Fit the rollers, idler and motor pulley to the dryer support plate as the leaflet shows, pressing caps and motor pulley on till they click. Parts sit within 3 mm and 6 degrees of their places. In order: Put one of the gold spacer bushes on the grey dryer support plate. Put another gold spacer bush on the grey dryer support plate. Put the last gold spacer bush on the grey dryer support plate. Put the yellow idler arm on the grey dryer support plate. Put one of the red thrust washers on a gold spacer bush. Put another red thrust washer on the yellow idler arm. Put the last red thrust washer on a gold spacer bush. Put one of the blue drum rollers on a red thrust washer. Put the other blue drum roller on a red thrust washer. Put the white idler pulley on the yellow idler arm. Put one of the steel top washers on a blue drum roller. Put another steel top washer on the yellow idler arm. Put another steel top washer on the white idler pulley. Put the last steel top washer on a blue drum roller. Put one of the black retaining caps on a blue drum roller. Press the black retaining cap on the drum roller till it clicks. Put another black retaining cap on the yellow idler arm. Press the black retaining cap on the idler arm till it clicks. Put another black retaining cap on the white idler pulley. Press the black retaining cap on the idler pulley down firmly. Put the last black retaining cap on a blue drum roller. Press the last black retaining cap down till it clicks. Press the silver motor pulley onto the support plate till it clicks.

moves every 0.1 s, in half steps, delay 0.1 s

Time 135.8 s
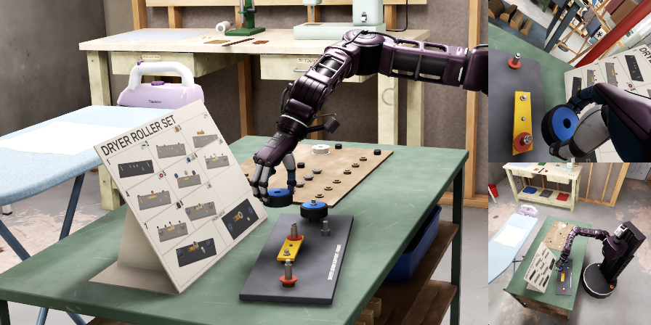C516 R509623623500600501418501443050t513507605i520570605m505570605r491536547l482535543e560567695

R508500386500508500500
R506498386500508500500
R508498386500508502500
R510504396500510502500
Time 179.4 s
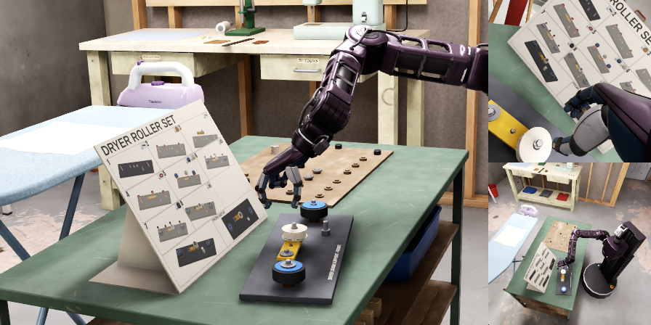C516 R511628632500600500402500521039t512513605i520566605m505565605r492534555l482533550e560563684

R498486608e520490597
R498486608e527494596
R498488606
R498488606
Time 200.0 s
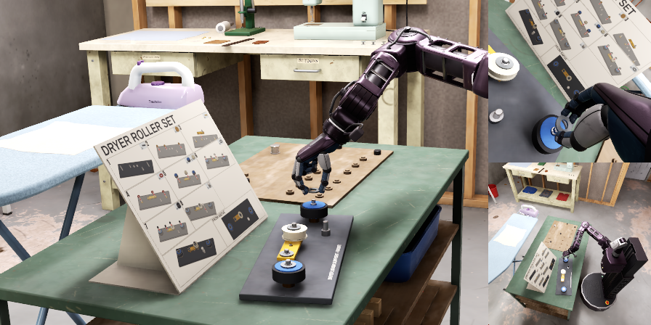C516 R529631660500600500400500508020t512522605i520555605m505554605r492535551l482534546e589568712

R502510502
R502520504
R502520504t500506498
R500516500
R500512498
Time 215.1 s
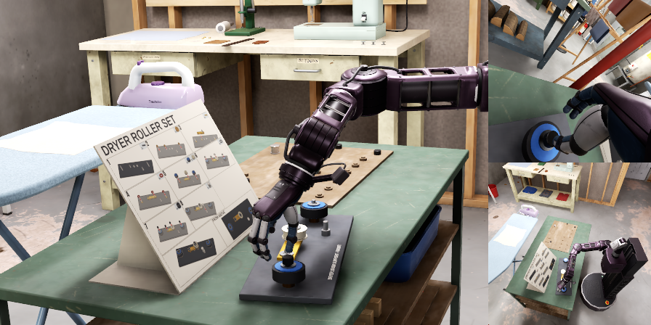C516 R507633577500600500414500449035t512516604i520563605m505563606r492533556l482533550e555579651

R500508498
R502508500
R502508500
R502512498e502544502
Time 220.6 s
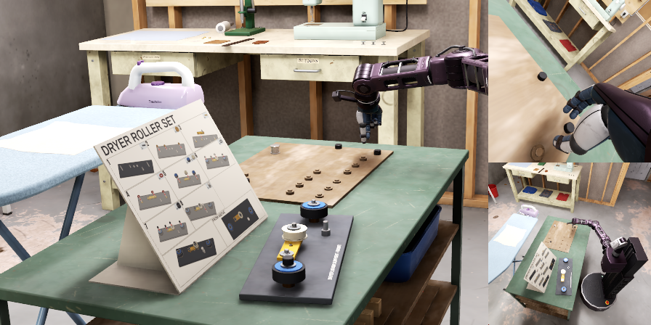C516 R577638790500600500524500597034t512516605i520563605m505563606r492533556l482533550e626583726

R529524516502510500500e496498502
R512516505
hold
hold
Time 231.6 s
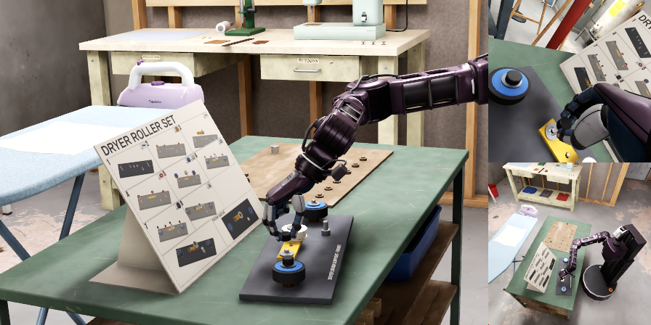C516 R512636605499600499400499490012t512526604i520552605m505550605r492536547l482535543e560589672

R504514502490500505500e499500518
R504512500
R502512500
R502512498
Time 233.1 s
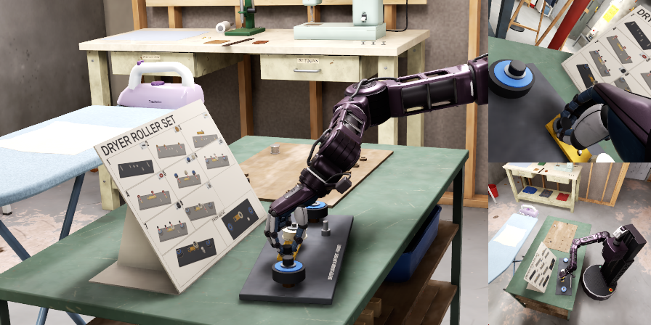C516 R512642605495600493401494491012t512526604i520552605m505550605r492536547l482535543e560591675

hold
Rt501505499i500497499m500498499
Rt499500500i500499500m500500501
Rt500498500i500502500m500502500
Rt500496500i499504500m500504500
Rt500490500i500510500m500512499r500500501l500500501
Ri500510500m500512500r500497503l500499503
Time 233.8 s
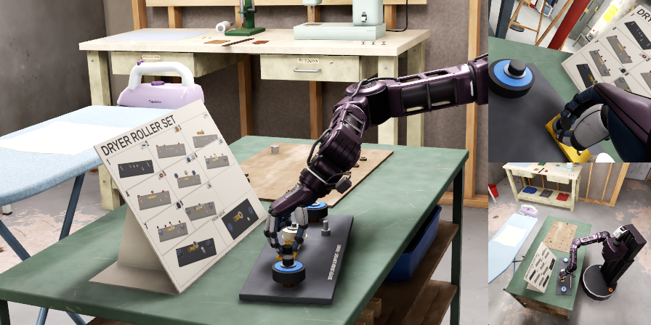C516 R512642605495600493401494491016t512524604i520554605m505552606r492536547l482535543e560591675

Rt500494500i500506500m500508500r500498505l500499502
Rr500499503l501498504
Rr500500502l500500503
Rr500501503
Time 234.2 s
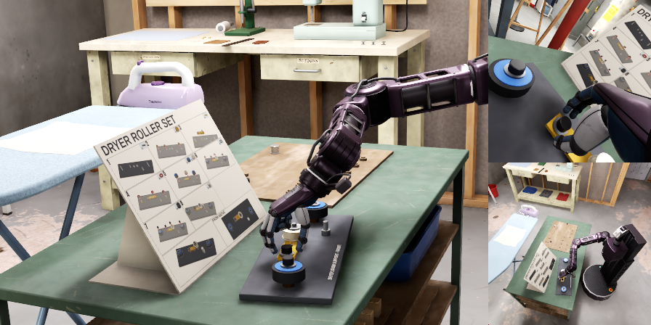C516 R512642606495600493401494491034t512516604i520563605m505563605r492534551l482534546e560591675

R502490498504500496500l500500501
R500476496513500491500r500501503l500500501e499470480
R494470496515500491500r500499502l501499502e498458470
R486480497r500500501e499470478
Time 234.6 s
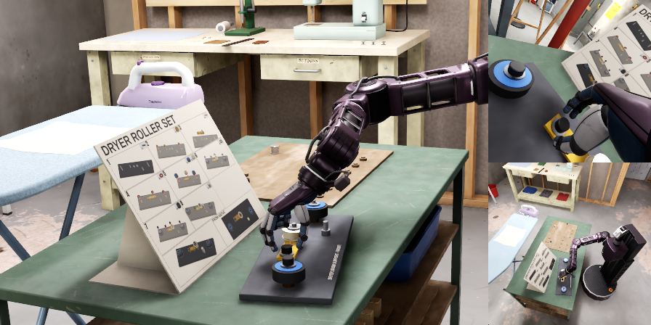C516 R512640606498600496400498490035t512516604i520563605m505563605r492535554l482534548e560589673

R476490499r500499501e501484484
R470498498
R476502499
R488506497500500500500
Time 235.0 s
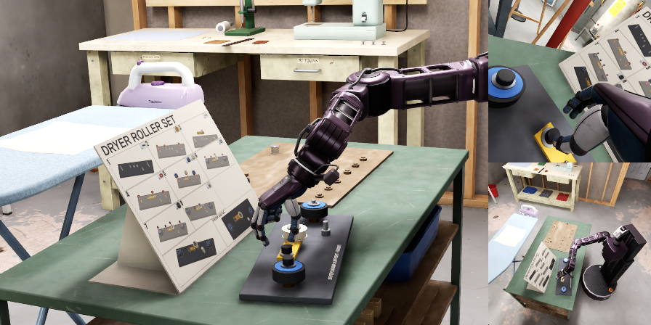C516 R508638605500600500400500490035t512516604i520563605m505563605r492534555l482533550e560584669

R498508498
R502508498
R502508500
R502512500
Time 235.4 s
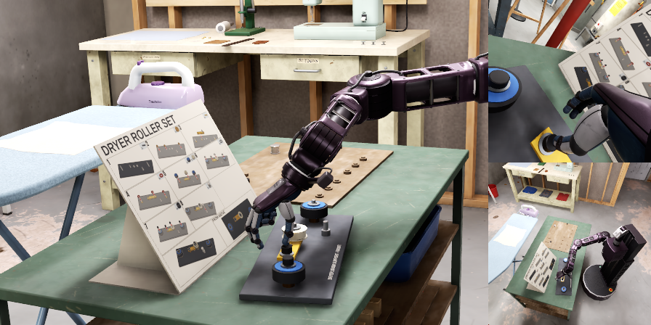C516 R506639605500600500400500490035t512516604i520563605m505563605r492534556l482533550e561585668

R502514500
hold
hold
R502502500
R502490500
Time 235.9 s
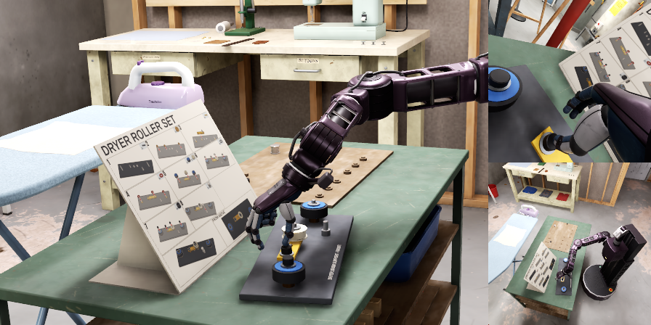C516 R506639605500600499400500490034t512516604i520563605m505563605r492534556l482533550e561586667

R502474506t500499501
R507462518500504502500
R513460545500510500500e495470548
R518468571500514500500
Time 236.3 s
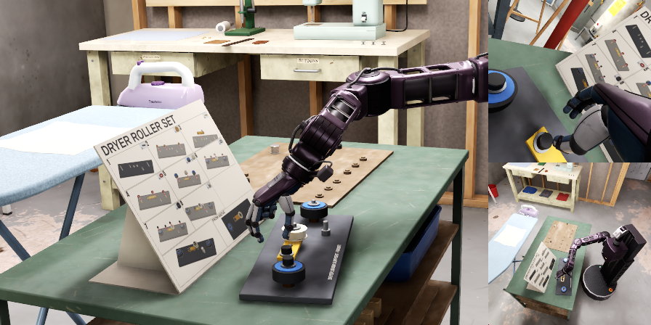C516 R506635607500600500400500491035t512516605i520563605m505563605r492534556l482533550e560583670

R519480591500518500500
R520492603500522500500
R518498609502524498500
R516500613502524498500
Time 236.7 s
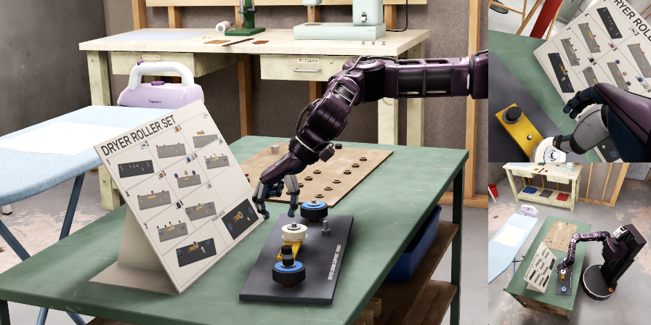C516 R510631624499600499400499504034t513516605i520563605m505563605r492534556l482533550e560580687

R512502611500522498500
R510504613500522500500
R506506611502522500500
R502508610502524498500
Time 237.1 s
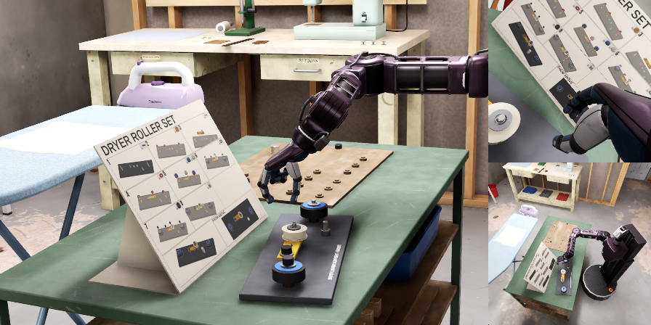C516 R512631648500600499402500520034t513516605i520563605m505563605r492534556l482533550e565581705

R498508608500524498500
R496506610500522500500
R492506610502522500500
R488506607502522500500
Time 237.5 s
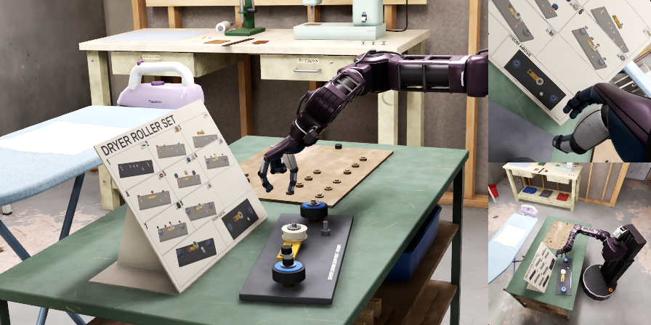C516 R512633671500600499407500536034t513516605i520563605m505563605r492534556l482533550e572582720

R484506607500522500500
R480506607500522500500
R476506607502522500500
R474506607502522500500
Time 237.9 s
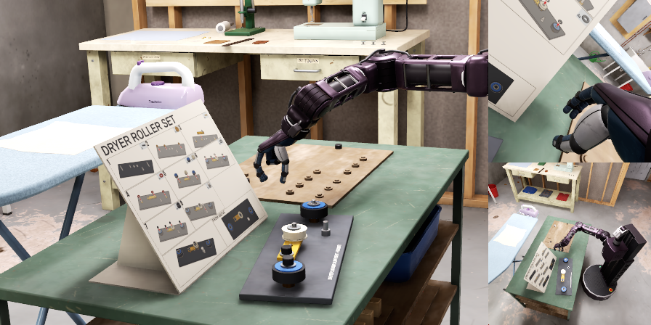C516 R509634694500600499414501550034t513516605i520563605m505563605r492534556l482533550e579583729

R470506604500524500500
R468506604500524502500
R464508602502522502500
R462510600502522502500
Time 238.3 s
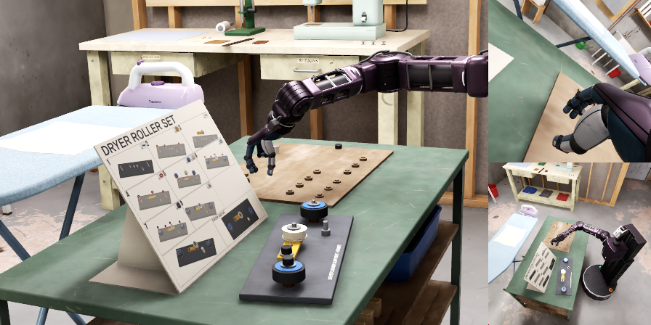C516 R502636717501600499423501564034t513516605i520563605m505563605r492534556l482533550e582585732

R463514586502520500500e474470472
R468518570502516502500
R477516551502512502500e470470466
R489526525e476488473
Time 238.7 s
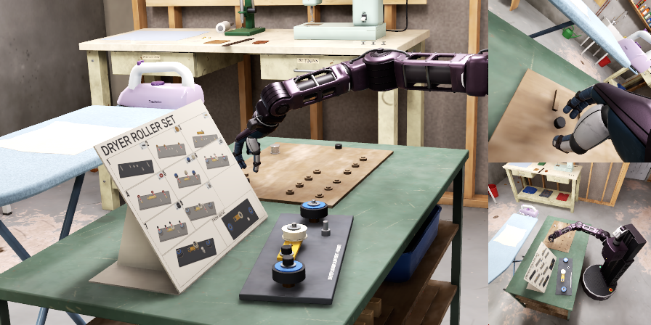C516 R495639736500600500433500574034t513516605i520563605m505563605r492534556l482533550e577582727

R493512512502504502500
hold
hold
hold
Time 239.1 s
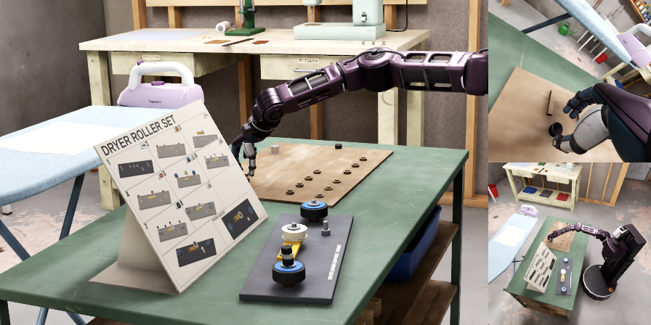C516 R493643740500600500435500576034t513516605i520563605m505563605r492534556l482533550e574581723

hold
hold
R500498496
hold
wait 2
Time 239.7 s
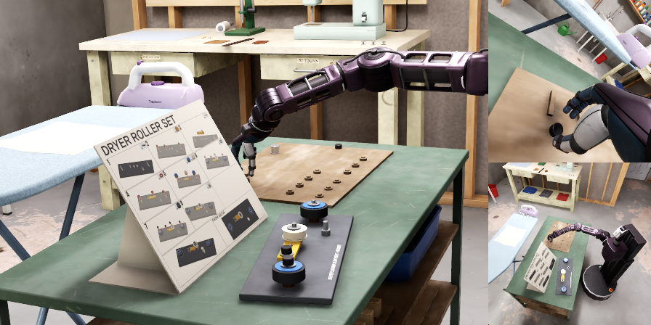C516 R493643739500600500435500576034t513516605i520563605m505563605r492534556l482533550e574581723

R506512498
R508524500
R506524500
R502516500
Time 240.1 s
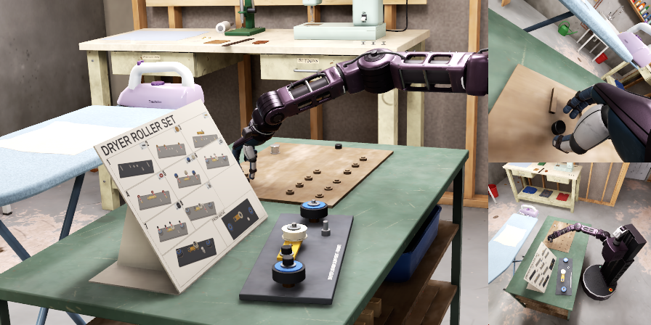C516 R493646739500600500435500576034t513516605i520563605m505563605r492534556l482533550e574582723

R502508498
R502502498
hold
hold
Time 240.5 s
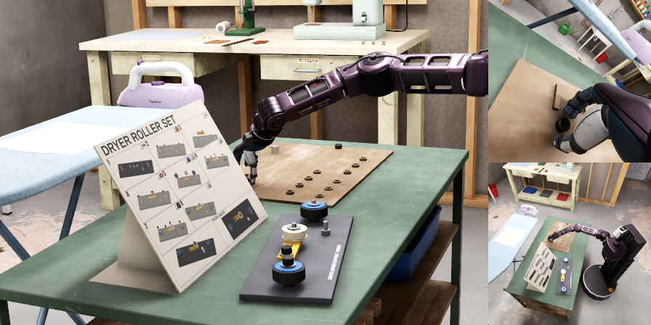C516 R493648739500600500435500576034t513516605i520563605m505563605r492534556l482533550e574584723

Rt500507500i500495500m500495500
R502498496
Ri500494500m500495500
Rt500506500i500494500m500495500
Rt500505500i500494500m500495500
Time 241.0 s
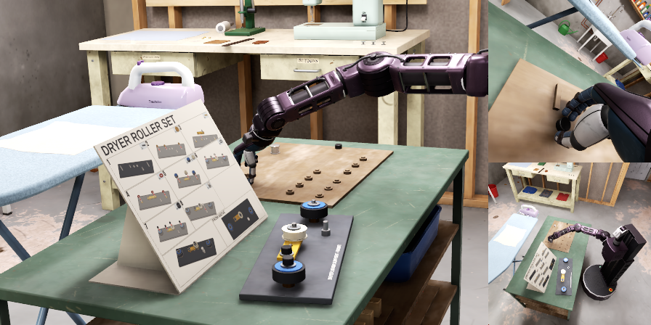C516 R493648739500600500435500576023t513522605i520557606m505558605r492534556l482533550e574584723

Rt500506500i500494500m500495500
Ri500494500m500494500
Rt500501499i500499499m500494499
Rt500506498i499497499m500498499
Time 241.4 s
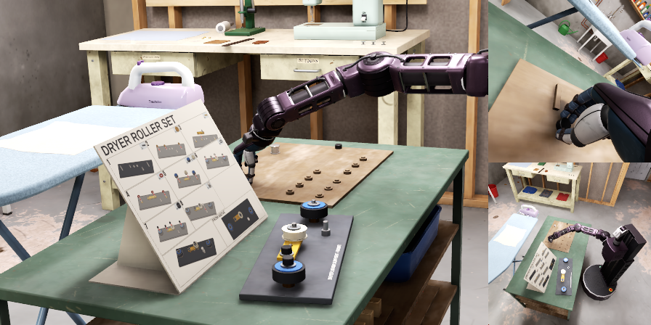C516 R493648739500600500435500576015t512525606i520552606m505553606r492534556l482533550e574584723

Rt501512496i499496498m500498498r500500498l500500499
R502496498t501514496l500500498
R502478494500498500500t501512497i499495498m500497498r500500497
R505458486500496500500t501510497i499494498m500495498l501500498
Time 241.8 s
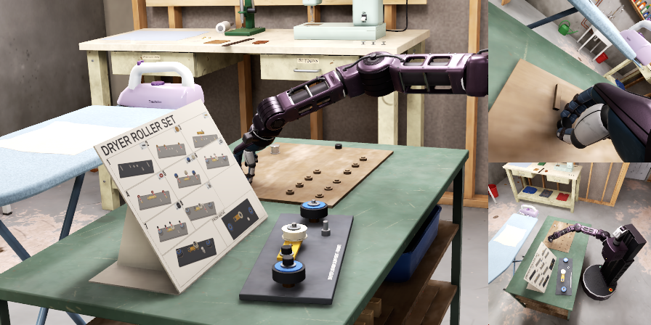C516 R493648739500600500435500576013t512527604i520553605m505553605r492534554l482533549e574583723

R514444465500492500500t501509498r500500498l501500498
R522442439500486500500
R529450418500480500500r500500498l500500498e519458521
R534462400500474500500t502511496i499493498r500500498l500500498
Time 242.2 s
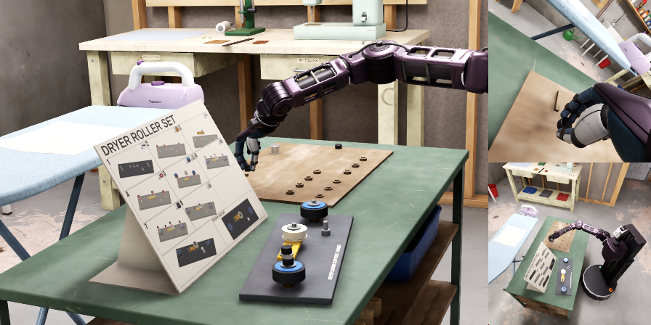C516 R496637730500600500429500571013t512527605i520552605m506553605r492533552l483533547e577577727

R534470392500472500500t502513496m499494498r499500498
R534474390500474498500r499500498l500500498
R532476388498474498500i498493498e496480492
R530478388498472498500r500501498l500501499e493476486
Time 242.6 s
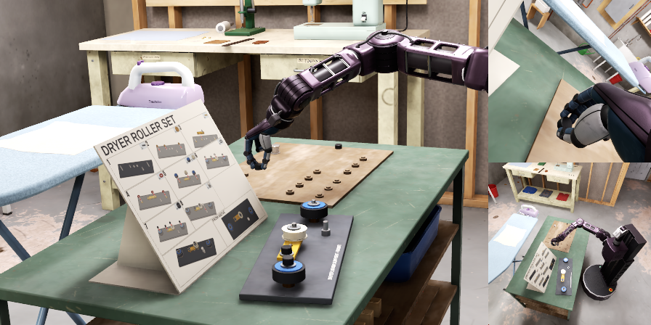C516 R503631708500600501417499556012t513528604i521552605m505553605r492533549l482533544e580571729

R529480385498472500500l500501499
R526480387500472500500
R527484385500472498500t501511497m500495498r500501499l500501499
R524490387500474498500t501510497i499494498m500496498e474486458
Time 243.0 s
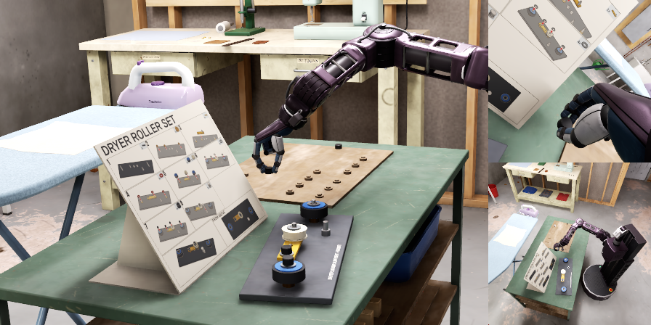C516 R508627685500600501408499539012t513528605i520552605m505552605r492534548l482534543e577567725

R523494385498474500500t501509498r500501500e471486450
R523496385498472500500i499494499r500501500
R521498385500472500500
R519500385500472500500t501510497m501497499
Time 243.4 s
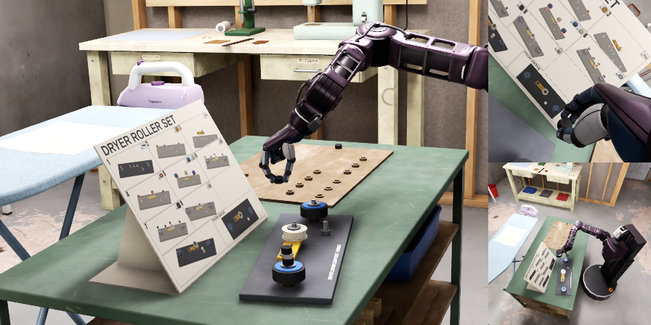C516 R512626661500600500402500520013t513527605i520552606m505552605r492535547l482535543e571565715

R517498385500472500500e474496434
R516498387498472500500e476494429
R514502397500476500500
R511506410500480500500
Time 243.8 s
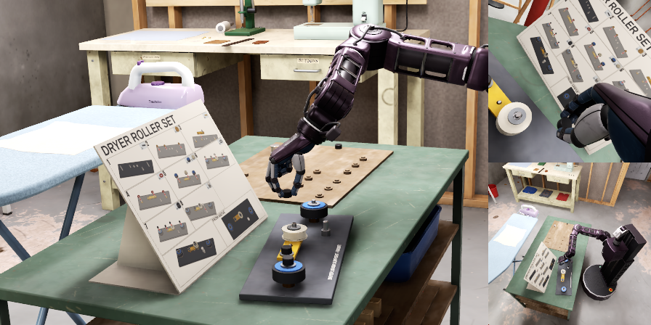C516 R515626638500600500400500500013t513527605i520552606m506553605r492535547l482535543e565564700

R508514436498484500500
R504520460498490500500
R503516482
R502508492500498502500
